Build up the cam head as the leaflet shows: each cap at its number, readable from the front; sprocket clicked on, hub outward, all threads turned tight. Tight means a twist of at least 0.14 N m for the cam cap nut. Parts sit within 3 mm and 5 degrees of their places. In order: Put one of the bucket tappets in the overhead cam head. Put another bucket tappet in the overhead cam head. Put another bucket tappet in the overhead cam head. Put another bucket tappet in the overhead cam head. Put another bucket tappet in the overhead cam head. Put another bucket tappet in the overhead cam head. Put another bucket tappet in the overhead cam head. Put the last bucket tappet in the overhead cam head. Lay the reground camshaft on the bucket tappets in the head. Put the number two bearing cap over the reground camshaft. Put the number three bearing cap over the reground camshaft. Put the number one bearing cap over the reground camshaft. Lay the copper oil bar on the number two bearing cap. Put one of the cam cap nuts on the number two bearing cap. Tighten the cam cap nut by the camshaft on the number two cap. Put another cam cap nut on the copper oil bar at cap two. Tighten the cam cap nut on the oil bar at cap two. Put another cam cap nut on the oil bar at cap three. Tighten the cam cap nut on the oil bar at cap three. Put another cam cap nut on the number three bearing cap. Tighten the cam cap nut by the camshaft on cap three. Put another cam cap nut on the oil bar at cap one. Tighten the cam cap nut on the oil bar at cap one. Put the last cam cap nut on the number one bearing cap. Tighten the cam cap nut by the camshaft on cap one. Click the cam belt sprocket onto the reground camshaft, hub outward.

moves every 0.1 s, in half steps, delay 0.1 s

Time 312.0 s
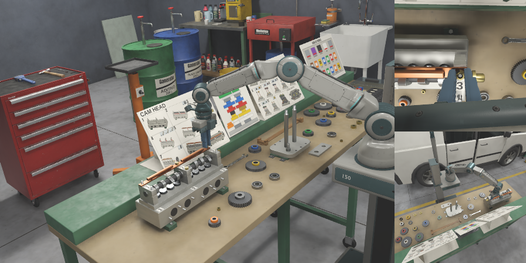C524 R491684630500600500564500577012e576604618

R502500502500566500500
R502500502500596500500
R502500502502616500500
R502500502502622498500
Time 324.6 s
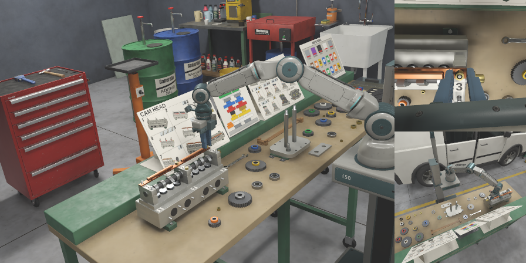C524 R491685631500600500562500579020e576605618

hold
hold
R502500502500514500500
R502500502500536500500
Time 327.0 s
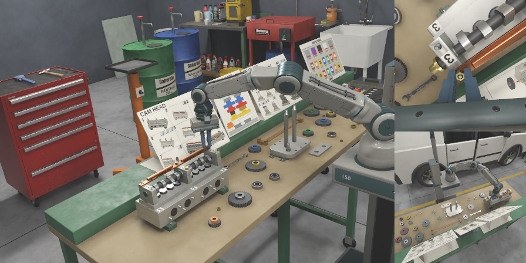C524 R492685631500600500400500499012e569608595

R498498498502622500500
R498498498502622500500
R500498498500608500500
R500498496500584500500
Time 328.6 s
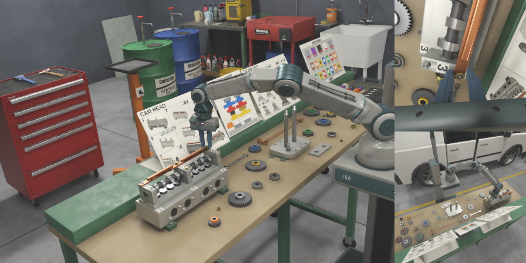C524 R491685631500600500402500520020e570607595

R500500500498378500500
R500500500498378500500
R502498500500378500500
R502498500500380500500
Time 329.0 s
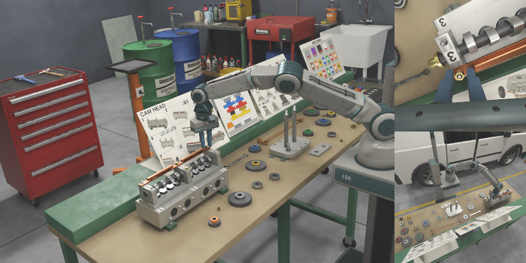C524 R491685631500600500422500438020e571606599

R500500498500380500500
R500502502500380500500
R500500500500378500500
R500498500500378500500
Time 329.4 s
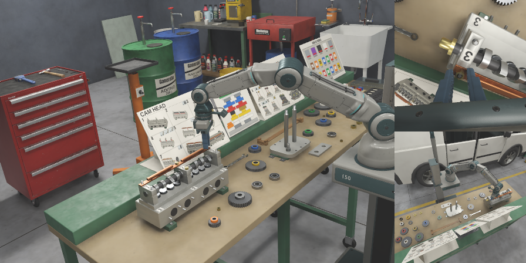C524 R491686631500600500497500400020e572604604

R500500500498380500500
R502500500498380500500
R502500500500378500500
R500500502500378500500
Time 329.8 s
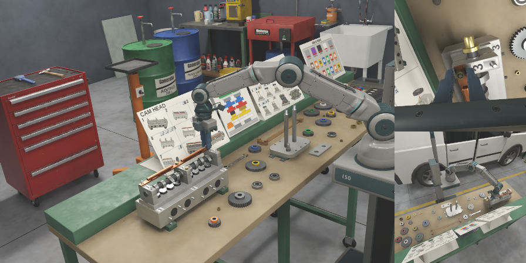C524 R491685631500600500575500433020e574604609

R500502500500380500500
R500502502500380500500
R500498500500380500500
R502498500500380500500
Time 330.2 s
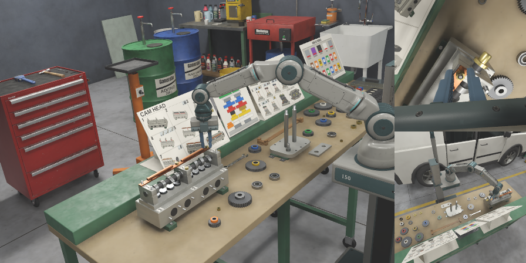C524 R491685631500600500599500514020e575604614

R500500500500392500500
R500500500498414500500
R500500500498446500500
R500500502500476500500
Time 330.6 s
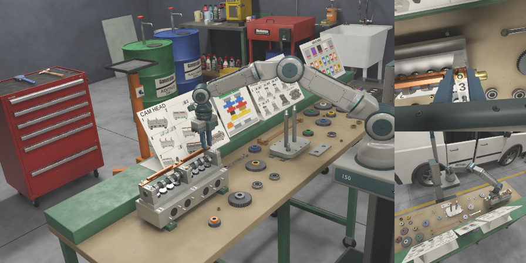C524 R491685630500600500566500575020e576605618

hold
R500500498
hold
R500500500500500500480
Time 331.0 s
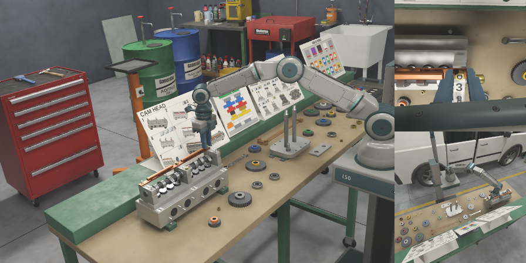C524 R491685631500600500562500579020e576605618

hold
hold
hold
R502498502500512500500
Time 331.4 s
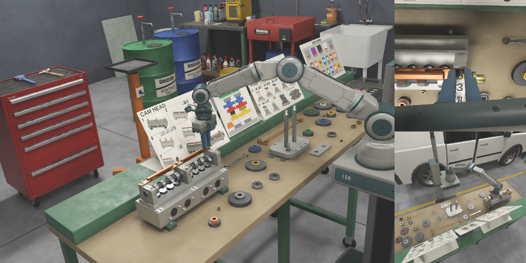C524 R491685630500600500562500579012e576605618

R502498502500534500500
R502498500500562500500
R502498500502588500500
R502498500502606500500
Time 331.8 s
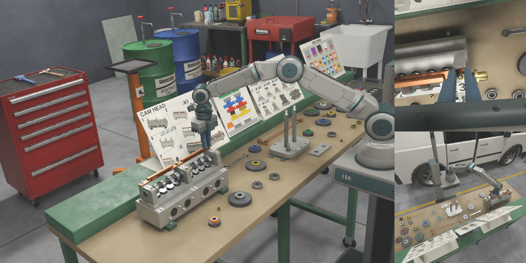C524 R491686631500600499583501556012e575604616

R502498500502610500500
R500498500500612500500
R500498500500612500500
R500498498500610500500
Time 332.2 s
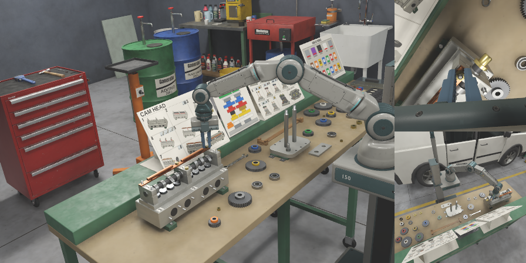C524 R491686631499600500598501479012e574604611

R500498498500610500500
R498498498500612498500
R498498498500612498500
R498498498500610500500
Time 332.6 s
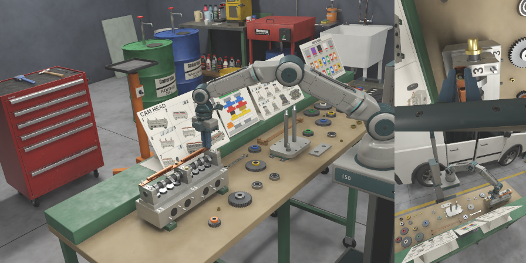C524 R492686631500600500553500415012e573604606

R498498498500610500500
R498498498500612500500
R498498498502612500500
R498498500502612500500
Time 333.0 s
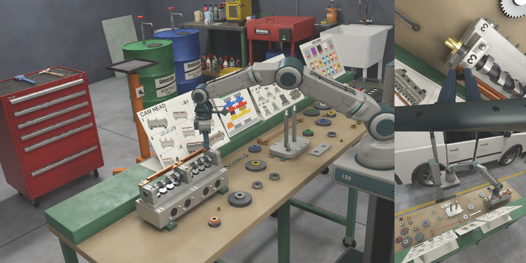C524 R492686631500600500476500403012e572605602

R498498500502610500500
R498498498500610502500
R498498498500612502500
R498498498500612500500
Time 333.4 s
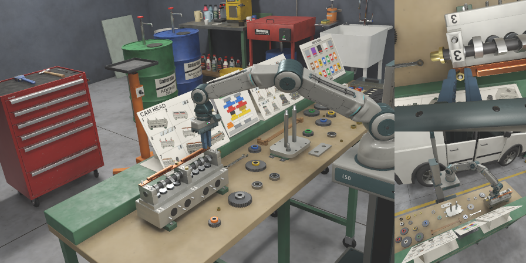C524 R492686631500600500414500449012e570606598

R498498498500610500500
R498498498500598500500e493510475
R498498498502578500500
R498498498502562500500
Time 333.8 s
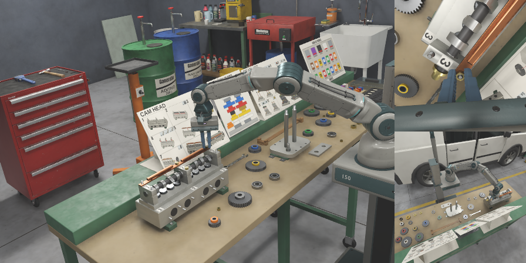C524 R492686631500600500402500521012e569608593

R498498498500554500500
R500498498500552500500
R500498498500552500500
R500498498500554500500
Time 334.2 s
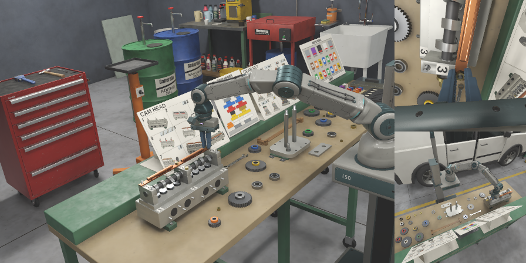C524 R491686631500600500418500558012e568609592

R500498498500554500500
R500498496500542500500
hold
R500498496500506502500
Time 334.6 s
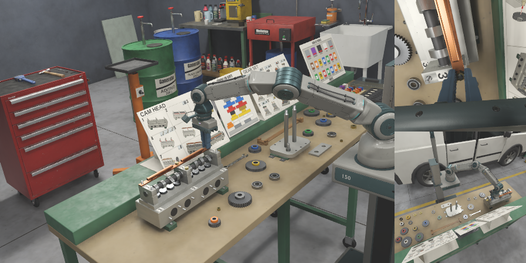C524 R491686631500600500441500581012e568610591

hold
hold
hold
R500498498500500500510
R500500500
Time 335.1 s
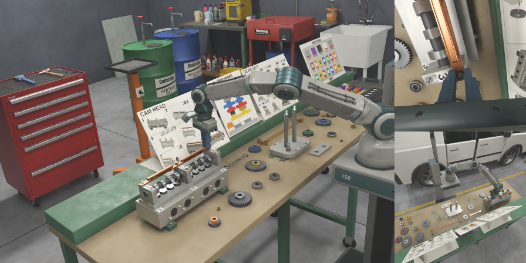C524 R491686631500600500442500581012e568610590

hold
R502502502
R502500502
hold
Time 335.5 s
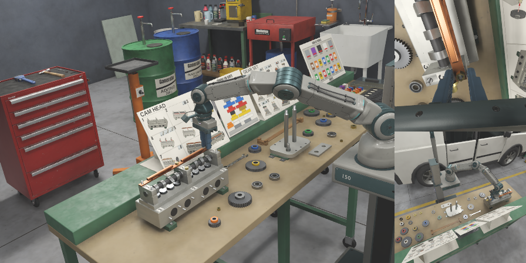C524 R491686631500600500442500581022e568610590

hold
hold
R510478503
R526458505500498500500
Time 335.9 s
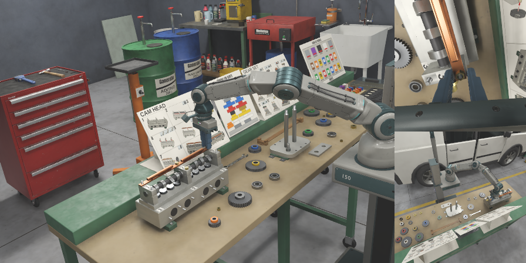C524 R492685631500600500442500581022e568609590

R565464513500494500500
R604490523500490500500
R628506530498486500500
R634510530498486500500
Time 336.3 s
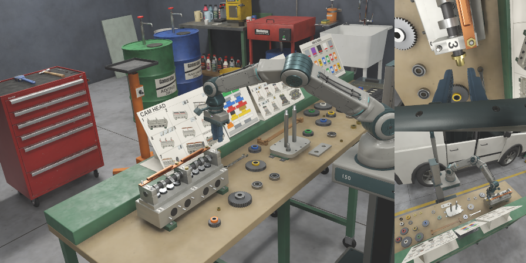C524 R511681636499600500436500577022e578593587

R633512532500486498500
R631512534500486498500
R631512536500486500500
R630512540500486500500
